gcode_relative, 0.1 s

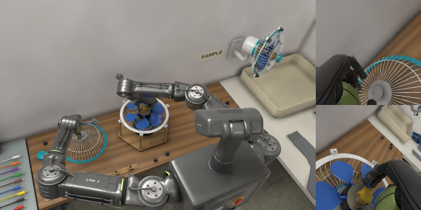R 526 46 179, 0 0 -100, 11 -99 0, 46, tips 15 16 124, 24 77 126, 6 78 125, -10 42 59, -22 41 53. L 567 363 92, 0 0 -100, -98 22 0, 25, tips 16 -19 107, 16 -75 108, 6 -43 74, -10 -40 66, -21 -39 59. Base. Camera -281 403 1222, 58 -31 -76, -41 -91 6

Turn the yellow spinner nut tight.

T1 G91 G1 X0.2 Y0.1 Z0.3 A-0.1 B-0.1 C10.4 S46.2
T1 M100 (middle) -0.5 -3.1 0.3
T2 G91 G1 X0.0 Y0.0 Z0.0 A0.0 B0.0 C0.0 S25.6
